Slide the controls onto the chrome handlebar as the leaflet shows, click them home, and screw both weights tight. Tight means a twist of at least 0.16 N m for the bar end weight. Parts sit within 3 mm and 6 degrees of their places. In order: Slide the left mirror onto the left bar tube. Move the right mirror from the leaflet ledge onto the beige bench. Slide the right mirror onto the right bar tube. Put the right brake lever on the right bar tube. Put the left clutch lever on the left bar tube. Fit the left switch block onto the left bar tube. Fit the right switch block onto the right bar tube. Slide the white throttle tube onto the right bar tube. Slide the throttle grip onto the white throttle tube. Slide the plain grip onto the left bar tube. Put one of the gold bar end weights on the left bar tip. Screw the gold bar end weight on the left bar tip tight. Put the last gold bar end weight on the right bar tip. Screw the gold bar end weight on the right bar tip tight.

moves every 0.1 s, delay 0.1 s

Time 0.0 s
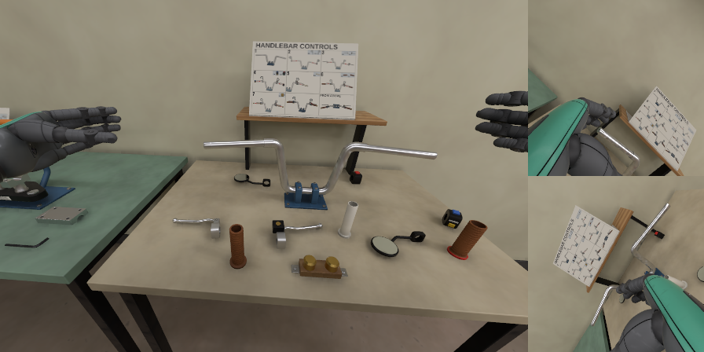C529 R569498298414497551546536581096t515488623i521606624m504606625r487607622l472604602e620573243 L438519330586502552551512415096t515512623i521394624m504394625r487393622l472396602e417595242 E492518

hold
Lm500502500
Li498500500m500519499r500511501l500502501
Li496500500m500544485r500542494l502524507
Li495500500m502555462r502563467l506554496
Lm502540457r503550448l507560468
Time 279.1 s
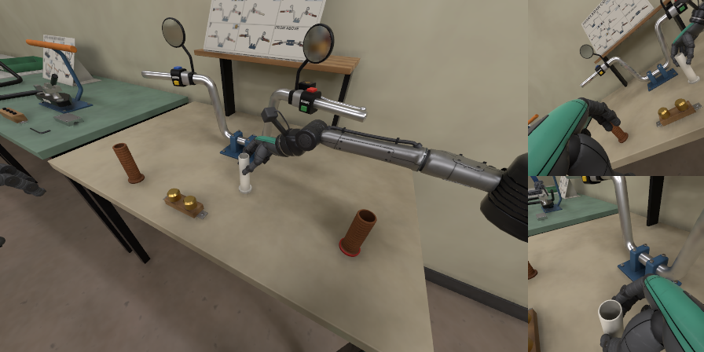C539 R493579363437576487479499598025t515525624i524563625m506566625r490540565l478539559e592537289 L408556296512589545477547414066t515494624i523413626m507413625r490459566l478461559e390521171 E494526

Ri499494499m500493498r500500497l501501497
Rr500500497
Rt501513497r500500497l500500498
Rt501514497i499493498r500500497l500500498
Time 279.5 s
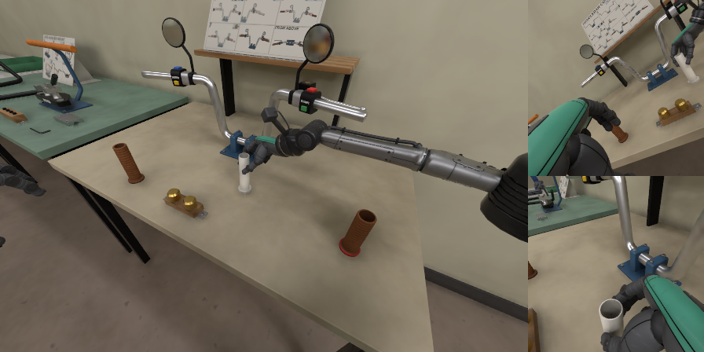C539 R493579363437576487479499598023t515526624i524563625m507565625r490540561l479540555e592537289 L408556296512589545477547414066t515494624i523413626m507413625r490459566l478461559e390521171 E494526

R501492500501500500500l500500498
R502478500501499499500t501515496m499492497r500501497l500501498
R506464498504495498500l500501498
R514455494509489495500t501516496
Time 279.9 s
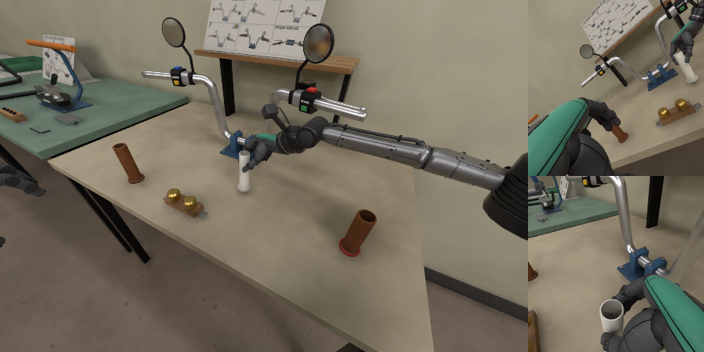C539 R494575363437577487479499598023t515526624i524563625m506565625r491540558l479540553e593536289 L408556296512589545477546414066t515494624i523413626m507413625r490459566l478461559e390521171 E494526

R522459489514484492500i499492498r499501499l500501499
R526468485516481491500t501518495i498492497m500491496l500501499
R528480481516480491500r499501499e523495485
R529486479516480492500r500502499e524498483
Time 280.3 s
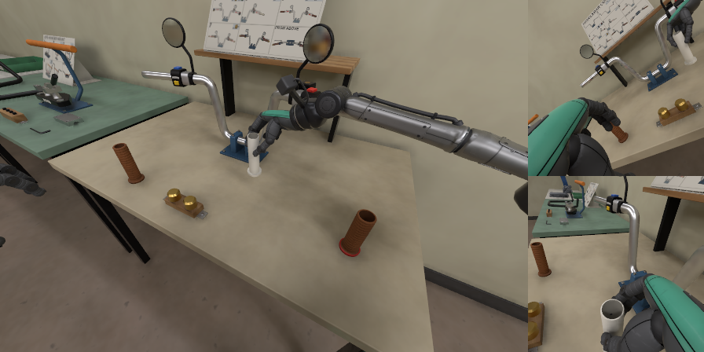C539 R502560359447584490459486590023t515526624i524563625m506565625r490542557l478541551e599531285 L408557296512588545477547415066t515494624i523413626m507413625r490459566l478461559e390521171 E494526

R529491478516479492500e523501482
R529495478516479492500
R529497478516479492500
R528498478516480492500
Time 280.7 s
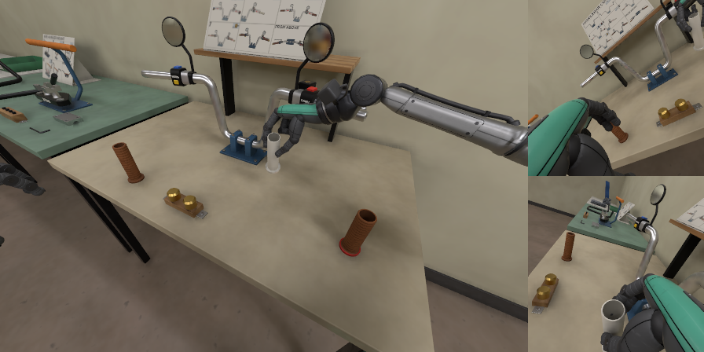C539 R514556350460592497434473570023t516526624i523563625m506565625r490543556l478542551e609531278 L408556296512588545477547415066t515494624i523413626m507413625r490459566l478461559e390521171 E494526

R527498479516480492500
R526498480516480492500
R526497480516479491500
R525497481516479491500
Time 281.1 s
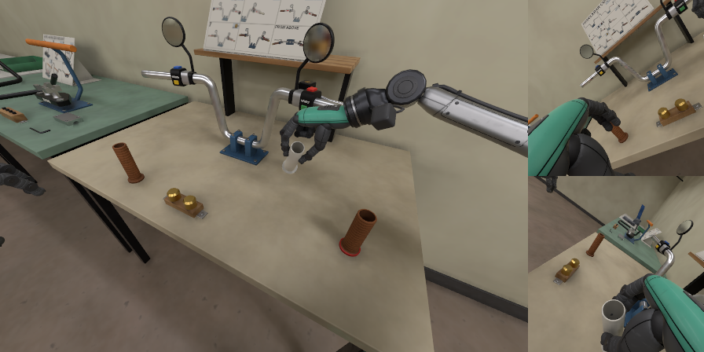C539 R527555341472595512413470538023t516526624i523563625m506565625r490543556l478542551e618533267 L408556296512589545477547414066t515494624i523413626m507413625r490459566l478461559e390521171 E494526

R525496483517480492500
R524495484517480492500
R524495484517480492500
R525495485517480492500
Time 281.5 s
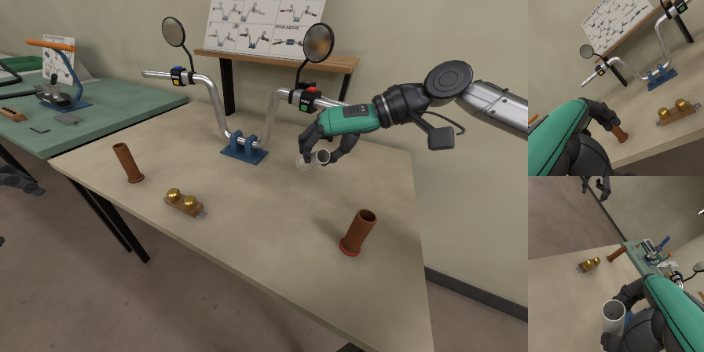C539 R536553335478594526404475509023t516526624i523563625m506565625r490543556l478542551e622533262 L408556296512589545477547415066t515494624i523413626m507413625r490459566l478461559e390521171 E494526

R526494486517481492500
R526493487517481492500
R527493487517481492500
R528492488517481491500
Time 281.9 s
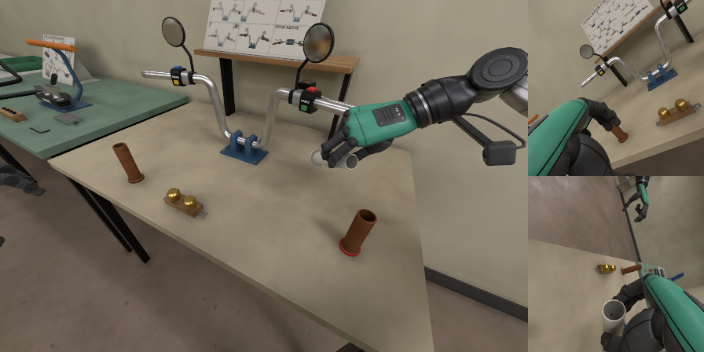C539 R547550329479587545404490474023t516526624i523563625m506565625r490543556l478542551e627532251 L408556296512589545477547415066t515494624i523413626m507413625r490459566l478461559e390521171 E494526

R530491489518481491500
R532491490518481491500
R534491492518482491500
R537490493517482491500
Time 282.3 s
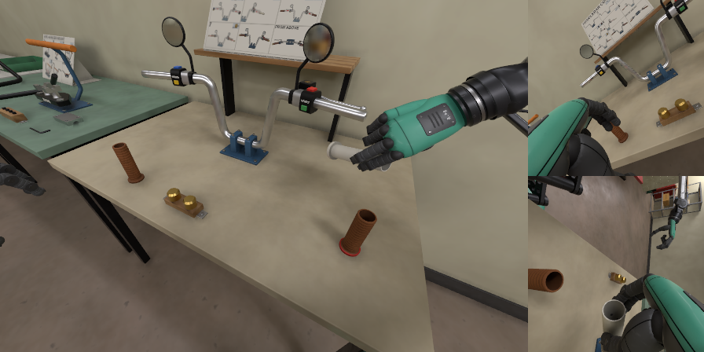C539 R558546325476577559413510452023t516526624i523563625m506565625r490543556l478542551e629530244 L408556296512589545477547415066t515494624i523413626m507413625r490459566l478461559e390521171 E494526

R540489495518482491500
R542489498518482491500
R541488507517484491500
R537487519514487491500
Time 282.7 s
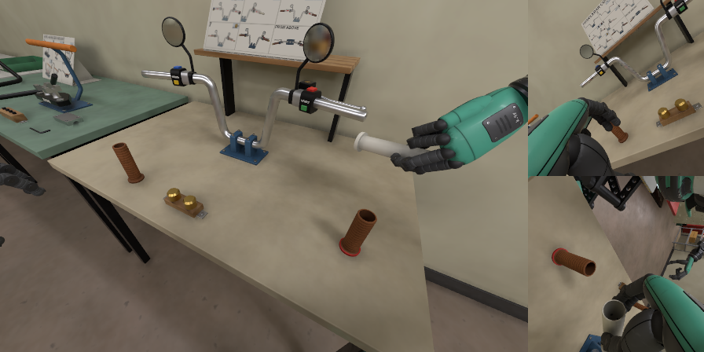C539 R576541324468562572432538437023t516526624i523563625m506565625r490543556l478542551e631528234 L408556296512588545477547415066t515494624i523413626m507413625r490459566l478461559e390521171 E494526

R526490529510491493500
R510494533
R500497526
R498499514t500518495e498499512
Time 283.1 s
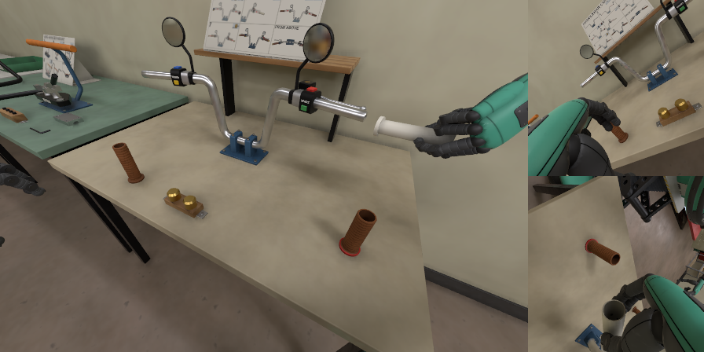C539 R584537333464556575443550435023t516526624i523563625m506565625r490543556l478542551e630529242 L408556296512589545477547415066t515494624i523413626m507413625r490459566l478461559e390521171 E494526

R499499504501501500500
hold
hold
R498503502504498504500
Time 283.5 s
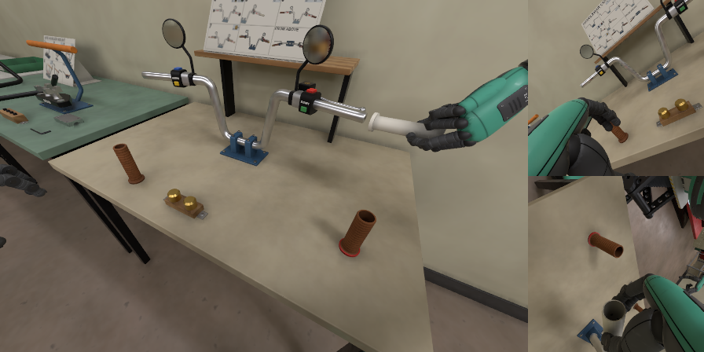C539 R584537337464555575442550436023t515526624i523563625m506565625r490543556l478542551e629529245 L408557296512588545477547415066t515494624i523413626m507413625r490459566l478461559e390521171 E494526

R496505503508496508500
R497504501506497507500
hold
R500499500
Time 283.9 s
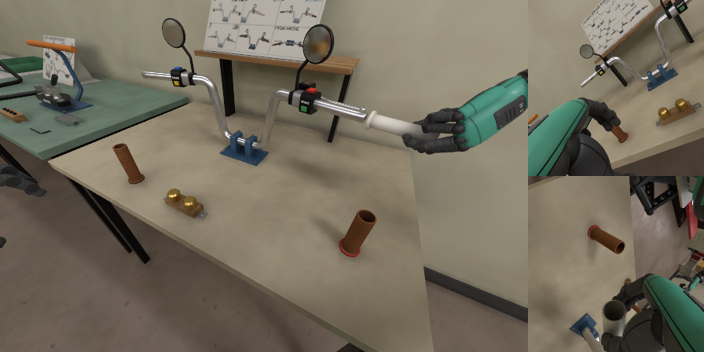C539 R583538337458547578441551437023t515526624i523563625m506565625r490543556l478542551e630529241 L408557296512589545477546414066t515494624i523413626m507413625r490459566l478461559e390521171 E494526

hold
hold
R499500501
R498500503
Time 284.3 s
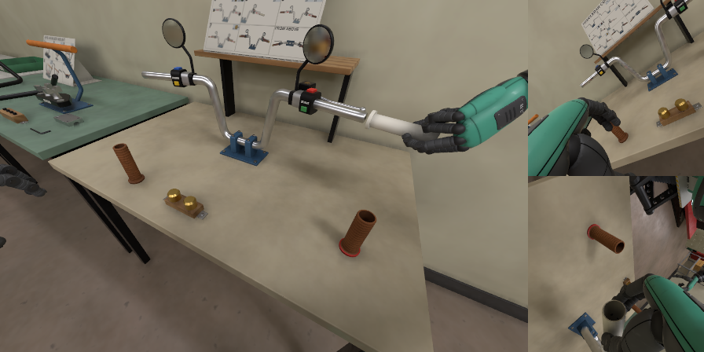C539 R583538337458547578441551437023t515526624i523563625m506565625r490543556l478542551e630529241 L408557296512589545477547414066t515494624i523413626m507413625r490459566l478461559e390521171 E494526

R497500504
R497499504
R497499503
R497499503
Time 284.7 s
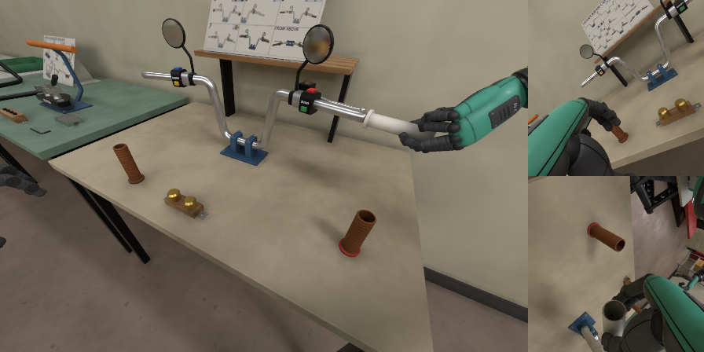C539 R582538339458547578441550437023t515526624i523563625m506565625r490543556l478542551e630530243 L408557296512589545477547414066t515494624i523413626m507413625r490459566l478461559e390521171 E494526

R496499503
R496499503
R496500503
R497500503
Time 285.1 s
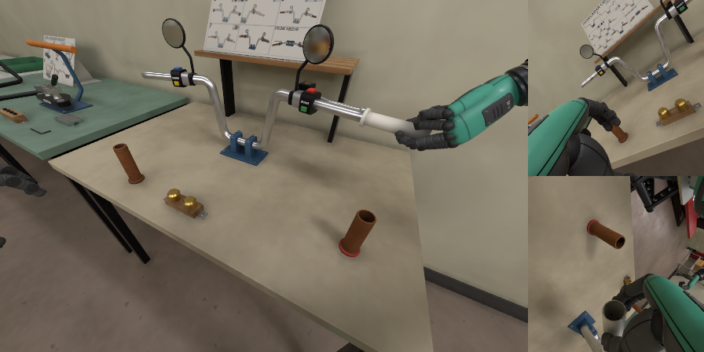C539 R580538340458547578441550437023t515526624i523563625m506565625r490543556l478542551e629530245 L408557296512589545477547414066t515494624i523413626m507413625r490459566l478461559e390521171 E494526

R497500503
R497499503
Ri500493498
hold
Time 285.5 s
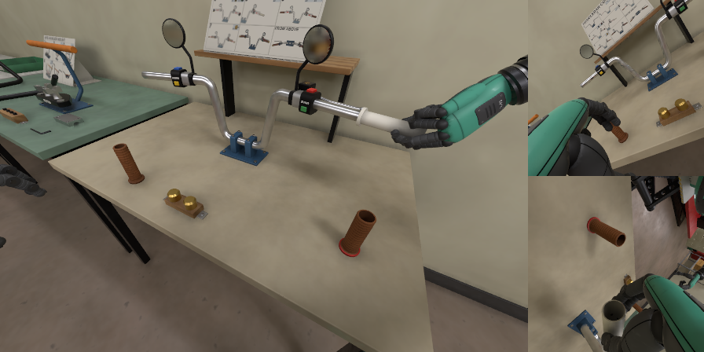C539 R579538342458547578441550437023t515526624i523563625m506565625r490543556l478542551e629530246 L408557296512589545477547414066t515494624i523413626m507413625r490459566l478461559e390521171 E494526

hold
R490499507501500501500
R481499515
R475500521
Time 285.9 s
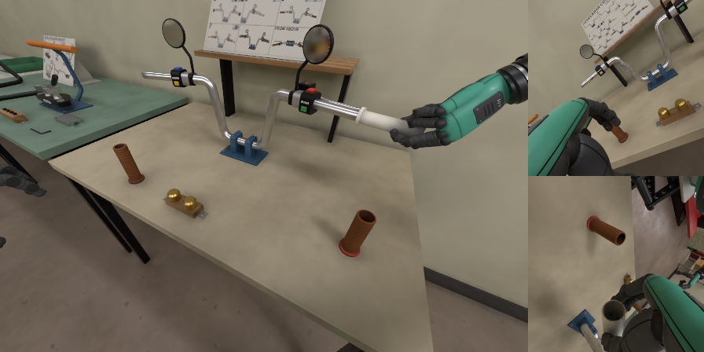C539 R578538343458546578440550438022t515526624i524562625m506565625r490543556l478542551e628530248 L408557296512588545477547415066t515494624i523413626m507413625r490459566l478461559e390521171 E494526

R474500523
R474499523e487497527
R475499523e486496526
R476498521e486500523
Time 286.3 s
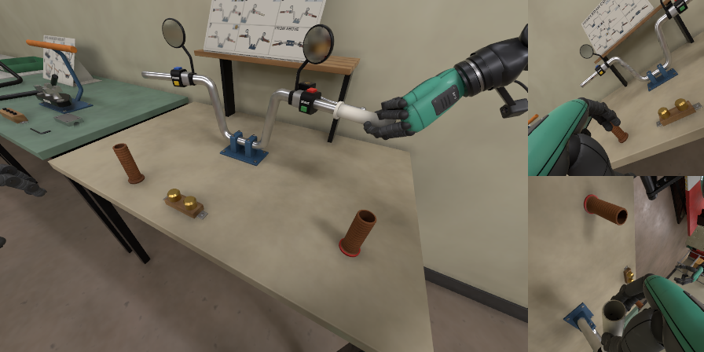C539 R567538352457546578440550437022t515526624i524563625m506565625r490543556l478542551e624531258 L408557296512589545477546414066t515494624i523413626m507413625r490459566l478461559e390521171 E494526

R479499519e486502521
R487499511e492501511
Re498498503
R500499500
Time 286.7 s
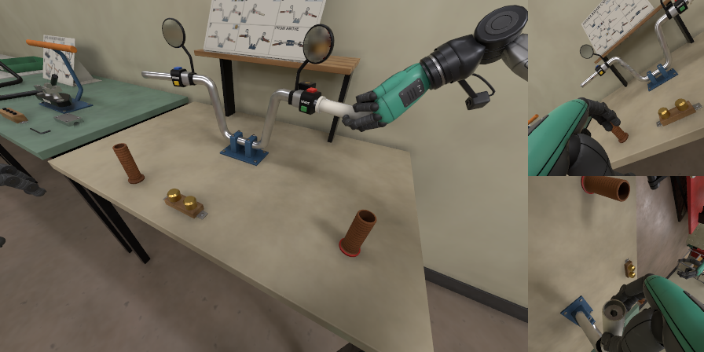C539 R559538359457546578440550437022t515527624i524563625m506566625r490543556l478542551e618531267 L408557296512589545477547414066t515494624i523413626m507413625r490459566l478461559e390521171 E494526

hold
hold
R499499501
R497499503
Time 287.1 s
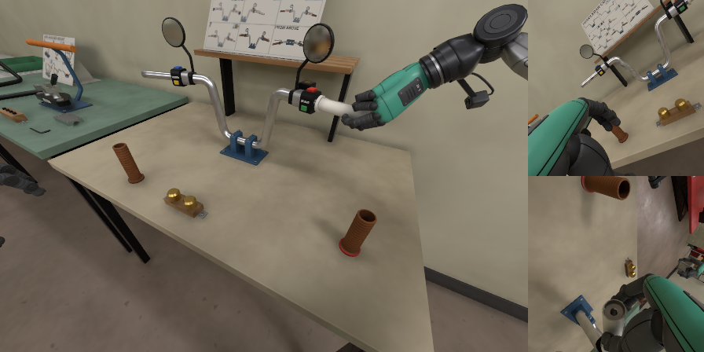C539 R559538360457546578440550438022t515527624i524563625m506566625r490543556l478542551e618530267 L408556296512589545477547414066t515494624i523413626m507413625r490459566l478461559e390521171 E494526

R496499504
R495499504
R496499504
R496499504
